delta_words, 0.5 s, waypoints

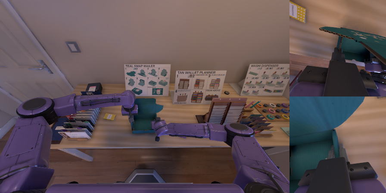R 90 691 363, -1 78 62, 100 -2 5, 14. L -93 594 337, -1 100 0, 100 1 5, 2. Base. Head 0 48. Camera 714, 0 74 67, 100 0 0

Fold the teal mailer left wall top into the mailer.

R left 1 down 4 tipaway 1 close 3 L left 14 up 20 away 3 tipaway 0 open 28 B500500500 E495495
